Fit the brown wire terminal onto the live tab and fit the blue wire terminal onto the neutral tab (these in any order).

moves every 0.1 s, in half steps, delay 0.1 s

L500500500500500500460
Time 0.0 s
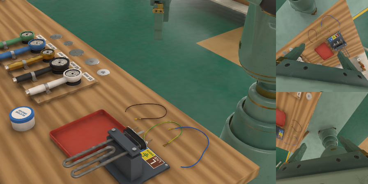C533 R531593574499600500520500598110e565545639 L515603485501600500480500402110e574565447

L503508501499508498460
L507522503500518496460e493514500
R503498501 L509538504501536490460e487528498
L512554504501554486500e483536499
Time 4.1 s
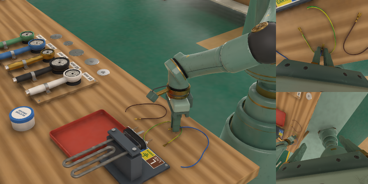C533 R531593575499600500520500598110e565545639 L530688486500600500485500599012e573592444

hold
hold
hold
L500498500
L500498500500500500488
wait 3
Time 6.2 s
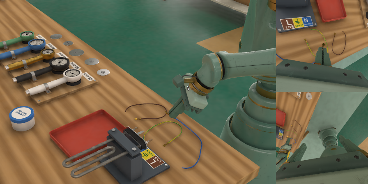C533 R531593575499600500520500598110e565545639 L526671481446582518492474596003e606590436

L482480478543516540500
L477482474544514530500e454446498
L478488479544512518500e432460499
L484492486546512507500
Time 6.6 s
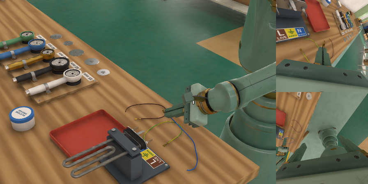C533 R531593574499600500520500598110e565545639 L522666477431556545511446583003e609584436

L483492484552512501500
L479492480565510495500
L475492478577508488500
L471494475584504480500
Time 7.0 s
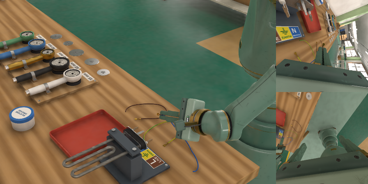C533 R532593575499600500520500598110e565545639 L518665473435531569516416552003e596586437

L468496475578498478500
L468500475561494481500
L469504477541494487500
L475506482519496493500
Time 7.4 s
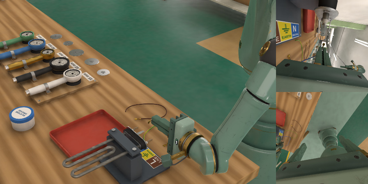C533 R531593574499600500520500598110e565545639 L512665467437503578502400505003e581600442

L484504489
hold
hold
hold
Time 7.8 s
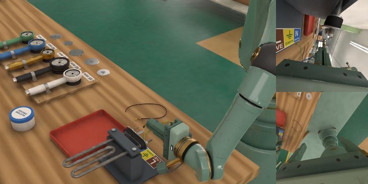C533 R531593574499600500520500598110e565545639 L509666465436500577500400500003e577605444

L508502502
L519504505496500498500
L531506505485502490500
L538508505471504483500
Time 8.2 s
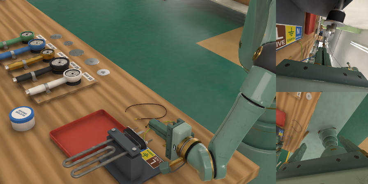C533 R531593574499600500520500598110e565545639 L511666466436503577498400502003e578604444

L542512503460506473500
L543514502452508468500
L539516499450508467500
L536518497450508467500
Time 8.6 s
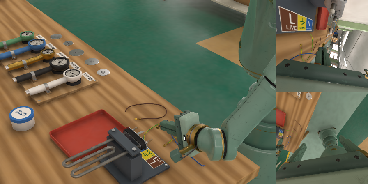C533 R531593574499600500520500598110e565545639 L520669467444538574480407532003e589591438

L530520496450508467500
L529520494447508467500
L526520493447506467500
L525520494450506467500
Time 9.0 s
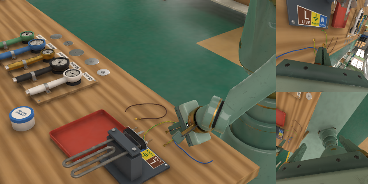C533 R531593574499600500520500598110e565545639 L526673466461574555463433564003e597581437

L525524494450506467500
L525528494450506467500
L522530494450506467500
L521534492450506467500
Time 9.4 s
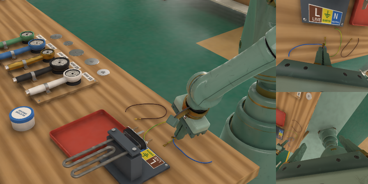C533 R531593575499600500520500598110e565545639 L531679465483595526456469584003e592575438

L516534488459502476500
L512532488472500484500
L510526494485500490500
L508520498
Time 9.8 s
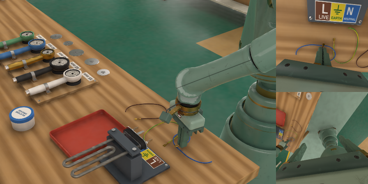C533 R531593574499600500520500598110e565545639 L534686463498600501455498590003e587584439

hold
hold
hold
hold
L509498506502494499500
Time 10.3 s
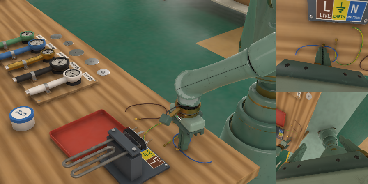C533 R531593575499600500520500598110e565545639 L534687463499600500455500589003e586587439

L519498512502486499500
L529498517500474500500
L534500521500464500500
L529500520500470500500
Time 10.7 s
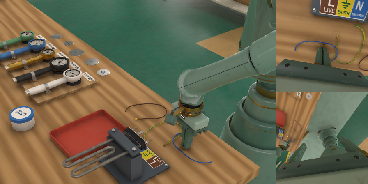C533 R531593574499600500520500598110e565545639 L538687465500600500446500584003e587585439

L520502514502482499500
L511502507
hold
hold
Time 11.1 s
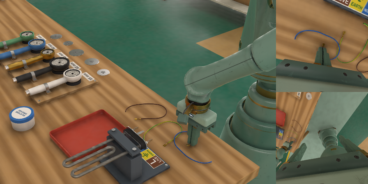C533 R531593575499600500520500598110e565545639 L542687468500600500434499575003e587583439

hold
L500500500500500500510
hold
hold
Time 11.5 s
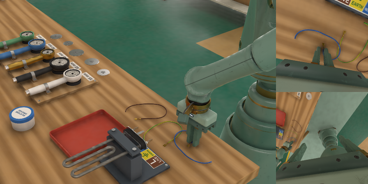C533 R531593574499600500520500598110e565545639 L542687468500600500434500575013e587583439

L500500500
hold
hold
hold
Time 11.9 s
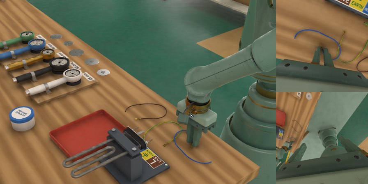C533 R531593575499600500520500598110e565545639 L542687468500600501434499575013e587583439

hold
L500494500500492500528
L500490500500482500500
L500486500500464500500
L503484501500446500500
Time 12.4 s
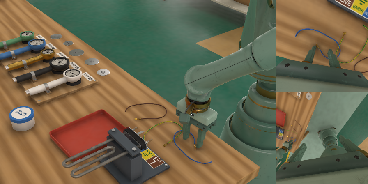C533 R531593574499600500520500598110e565545639 L542686468500600501427500569041e587583439

L503484498500432500500
L503488498499430498500
L504492495499442498500
L507494496500460500500
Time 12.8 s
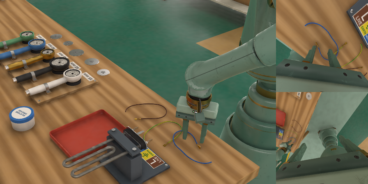C533 R531593575499600500520500598110e565545639 L542683468500600500404500528041e588580439

L505496497500480500500
hold
hold
L500500500500498500500
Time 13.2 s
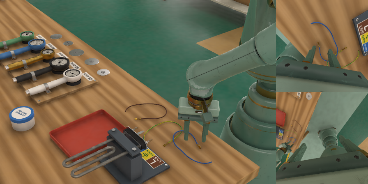C533 R531593574499600500520500598110e565545639 L543683467500600500401500514041e588579439

L504502500500486500500
L507506500500474500500
L508508502501468502500
L508508502501468502473
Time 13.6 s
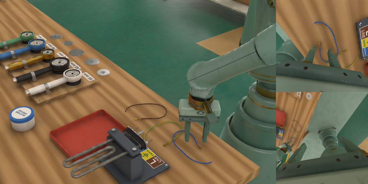C533 R531593574499600500520500598110e565545639 L544684467500600500400500502041e588579439

L507508500500466500500
L507508500500464500500
L504510500500466500500
L503510501500470500500
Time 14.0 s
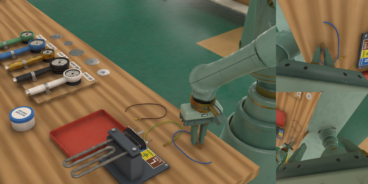C533 R531593574499600500520500598110e565545639 L545686467500600500403500476014e589580439

L500510500500480500500
L500508500
L502508499
L503510501
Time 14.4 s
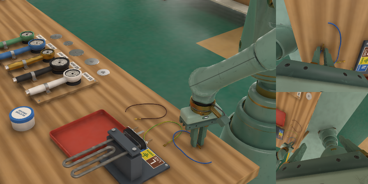C533 R531593574499600500520500598110e565545639 L545688467500600500406500465014e588582439

L500500500
hold
L500500500
hold
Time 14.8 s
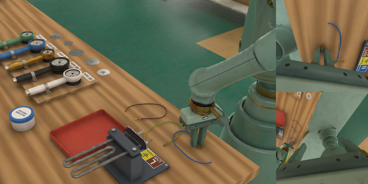C533 R531593574499600500520500598110e565545639 L545688467500600500406500465014e588582439

hold
hold
L503498501
L503498501500500500487
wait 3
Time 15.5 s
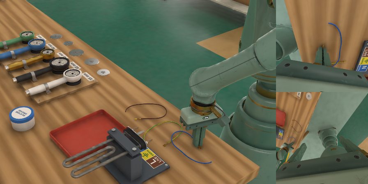C533 R531593574499600500520500598110e565545639 L546688467500600500406500465003e588582439

hold
hold
L500490500
L498480501
L494468501500506500500
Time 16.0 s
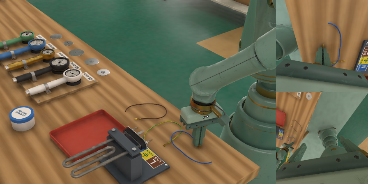C533 R531593574499600500520500598110e565545639 L546687467500600500406500465003e588581439

L489458502500514500500
L477448505502534499500
L462442507500554500500
L446446507500570500500
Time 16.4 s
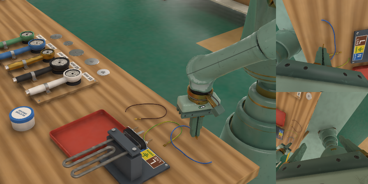C533 R531593575499600500520500598110e565545639 L542677468500600500402500482003e589576439

L436454506500580500500
L429466503500584500500
L425474499498586501500
L420482495498584501500
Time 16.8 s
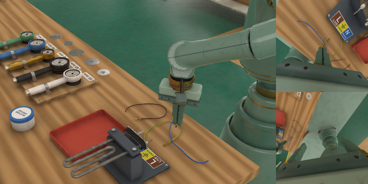C533 R531593574499600500520500598110e565545639 L528668469501600500408500539003e587581439

L418488489498576501500
L427494484498556501500
L441498484498536501500
L461500486498518501500
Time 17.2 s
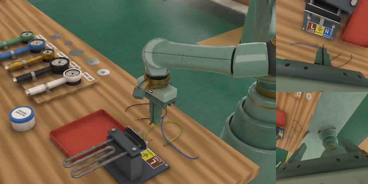C533 R531593574499600500520500598110e565545639 L512666466501600500437500577003e580600442

L477500488
hold
hold
L500500500
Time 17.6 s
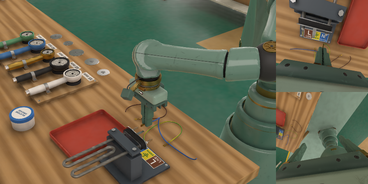C533 R531593575499600500520500598110e565545639 L507666464501600500441501580003e576604445

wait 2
L499500498
L497500495
L494500494
L494500494
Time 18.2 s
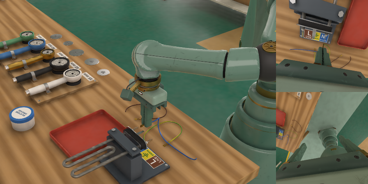C533 R531593574499600500520500598110e565545639 L507667464501600500441501581003e576604445

L494500494
L495498496
L494498494498500501500
L493498492
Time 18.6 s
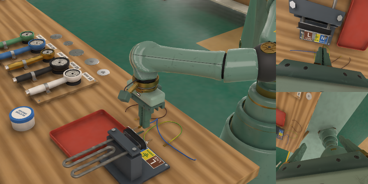C533 R531593575499600500520500598110e565545639 L505667463501600500441501581003e575605445

L493498492
L494498494
hold
hold
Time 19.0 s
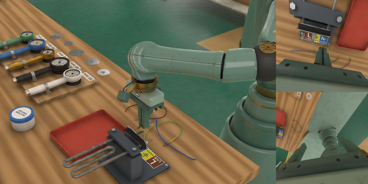C533 R532593575499600500520500598110e565545639 L505667462501600500441501580003e574605446

L492498491498500504500
L488498488
L486498488496500505500
L483498484
L482498483494500506500
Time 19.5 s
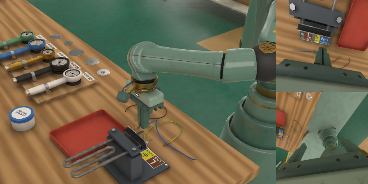C533 R532592575499600500520501598110e565545639 L505667462501600500441501581003e574606446

L481496481
L480496479495500508500
L480496479495500508500
hold
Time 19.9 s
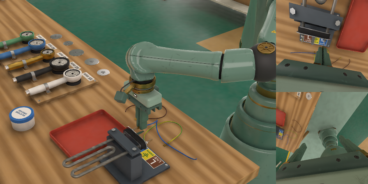C533 R532593575499600500520501598110e565545639 L503667461500600499441501581003e573606447

L486498485494500506500
hold
hold
L492498491498500504500
